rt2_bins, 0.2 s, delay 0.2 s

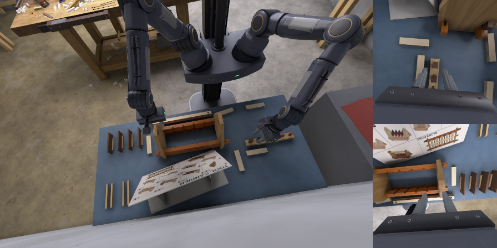R 443 -398 242, 0 0 -100, -1 -100 0, 38. L 537 73 98, 0 -34 -94, -100 0 0, 38. Base. Camera 794 -241 947, -43 -3 -90, 15 98 -10

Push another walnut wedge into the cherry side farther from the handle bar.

0 128 128 128 128 128 128 167 128 124 115 128 128 128 167 128 128 128
